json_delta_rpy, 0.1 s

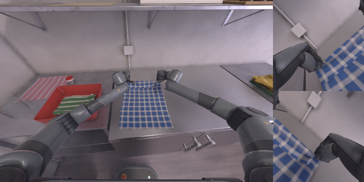R 745 -186 66, 32 7 -94, 92 22 33, 0, tips 13 38 124, 24 49 124, 6 52 125, -13 48 121. L 737 74 64, 34 -3 -94, -93 13 -34, 0, tips 16 -37 124, 24 -49 125, 6 -50 125, -13 -47 121. Base. Head 0 46. Camera 131 0 557, 70 0 -72, 0 -100 0

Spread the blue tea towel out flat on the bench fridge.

{"right": {"position": {"x": 8.3, "y": 0.6, "z": -7.7}, "rotation": {"roll": -0.3, "pitch": 0.2, "yaw": -0.4}}, "left": {"position": {"x": 7.4, "y": 0.1, "z": -6.9}, "rotation": {"roll": -0.1, "pitch": 0.7, "yaw": 0.4}}}
